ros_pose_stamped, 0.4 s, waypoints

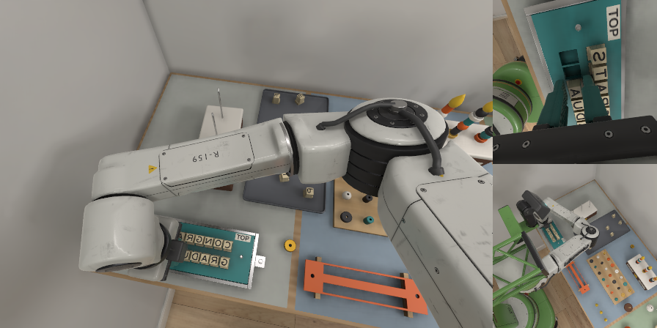R 516 362 844, 0 0 -100, 100 1 0, 24. Base. Head 11 64. Camera 503 207 1351, 43 8 -90, 19 -98 0
pose: {position: {x: 0.5161, y: 0.3618, z: 0.8441}, orientation: {x: -0.703, y: -0.711, z: -0.002, w: 0.001}}
gripper: {position: 0.0239}
base: {forward: 0.0000, left: 0.0000, turn_left: 0.000}
head: {pan: 0.190, tilt: 1.122}

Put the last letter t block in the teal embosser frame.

pose: {position: {x: 0.5178, y: 0.3591, z: 0.8658}, orientation: {x: -0.709, y: -0.705, z: -0.002, w: 0.001}}
base: {forward: 0.0000, left: 0.0001, turn_left: 0.000}
head: {pan: 0.193, tilt: 1.120}
